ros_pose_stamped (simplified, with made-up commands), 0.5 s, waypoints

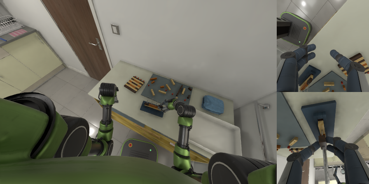R 443 -101 109, 10 56 -82, -98 20 2, 12, tips 0 -14 145, 12 14 147, -12 16 146. L 414 267 156, 0 0 -100, 92 39 0, 35, tips 0 27 146, 12 -25 147, -12 -26 147. Base. Camera 100 14 801, 53 11 -84, 21 -98 0
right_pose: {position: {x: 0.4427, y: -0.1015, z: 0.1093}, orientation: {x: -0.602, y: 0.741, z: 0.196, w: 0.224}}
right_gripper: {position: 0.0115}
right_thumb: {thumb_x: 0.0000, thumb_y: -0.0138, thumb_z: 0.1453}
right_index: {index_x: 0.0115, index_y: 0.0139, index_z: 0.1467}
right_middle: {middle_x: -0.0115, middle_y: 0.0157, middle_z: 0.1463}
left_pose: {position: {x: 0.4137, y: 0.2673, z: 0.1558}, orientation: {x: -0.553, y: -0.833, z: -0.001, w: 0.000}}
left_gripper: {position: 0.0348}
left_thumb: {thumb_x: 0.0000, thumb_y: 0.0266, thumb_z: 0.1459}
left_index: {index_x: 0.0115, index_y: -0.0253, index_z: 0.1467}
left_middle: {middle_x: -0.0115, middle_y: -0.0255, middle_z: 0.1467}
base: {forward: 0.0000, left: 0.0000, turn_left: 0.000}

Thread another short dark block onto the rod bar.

right_pose: {position: {x: 0.4428, y: -0.1009, z: 0.1042}, orientation: {x: -0.601, y: 0.740, z: 0.197, w: 0.228}}
right_gripper: {position: 0.0000}
right_thumb: {thumb_x: 0.0000, thumb_y: -0.0086, thumb_z: 0.1435}
right_index: {index_x: 0.0115, index_y: 0.0103, index_z: 0.1451}
right_middle: {middle_x: -0.0115, middle_y: 0.0133, middle_z: 0.1456}
left_pose: {position: {x: 0.4140, y: 0.2669, z: 0.1553}, orientation: {x: -0.553, y: -0.833, z: -0.001, w: 0.000}}
left_gripper: {position: 0.0354}
left_thumb: {thumb_x: 0.0000, thumb_y: 0.0273, thumb_z: 0.1459}
left_index: {index_x: 0.0115, index_y: -0.0250, index_z: 0.1466}
left_middle: {middle_x: -0.0115, middle_y: -0.0256, middle_z: 0.1467}
base: {forward: -0.0001, left: 0.0001, turn_left: -0.001}
